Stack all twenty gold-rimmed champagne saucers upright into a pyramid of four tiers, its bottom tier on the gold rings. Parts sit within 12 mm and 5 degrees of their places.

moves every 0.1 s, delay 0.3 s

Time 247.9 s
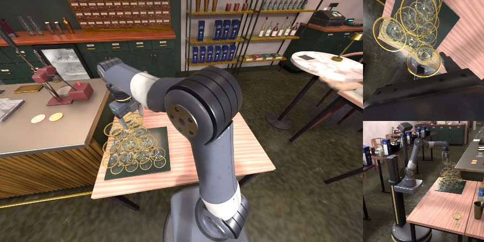C548 R445606345500600500554500584083e507533287 E493548

R501499500
hold
hold
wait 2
R503499500
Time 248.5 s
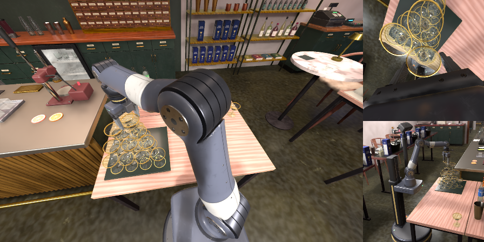C548 R441606346500600500554500584083e504534289 E493548

hold
R503499499
R502499499
hold
R501500500
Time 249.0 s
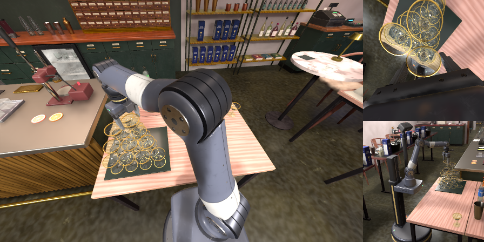C548 R442606346500600500554500584083e504534289 E493548

R501505499
R501512499
R501517499
R501519499
R502515499
